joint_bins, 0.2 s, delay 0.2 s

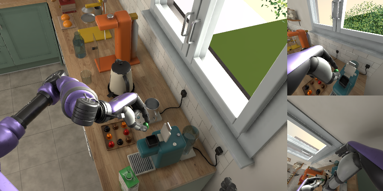R joints 65 32 -24 106 -99 66 -92, 784 -96 479, -11 98 -15, 97 8 -21, 168, tips 26 -18 216, 37 182 218, 7 183 219, -22 184 213, -49 181 180. L joints 81 46 -47 131 48 -117 122, 733 313 335, 50 -36 -79, -59 -81 -1, 6, tips 25 -59 217, 28 -103 219, 12 -79 109, -18 -75 98, -39 -73 89. Torso joints 434. Camera 437 -232 1334, 28 55 -79, 93 -37 7

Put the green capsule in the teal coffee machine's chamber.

127 128 128 128 128 128 128 255 128 128 128 128 128 128 128 128 128 128 128 128 128 128 128 137 127 114 125 130 133 137 0 127 128 128 128 128 128 128 128 128 128 128 128 128 128 128 129
